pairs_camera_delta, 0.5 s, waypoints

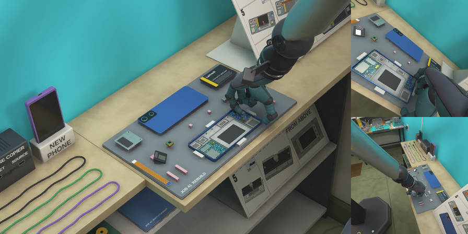R 162 0 1242, 18 82 54, -69 -29 67, 38, tips 14 9 115, 15 82 115, 6 44 74, -10 40 66, -21 39 59. Camera 834, -6 -76 -64

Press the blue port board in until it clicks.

position x=+2 y=+12 z=+7 rotation rx=+0.0 ry=+0.3 rz=+0.4 grip=+3 thumb thumb_x=+1 thumb_y=+0 thumb_z=+0 index index_x=+0 index_y=+5 index_z=+2 middle middle_x=+0 middle_y=+0 middle_z=+0 ring ring_x=+0 ring_y=+0 ring_z=+0 little little_x=+0 little_y=+0 little_z=+0
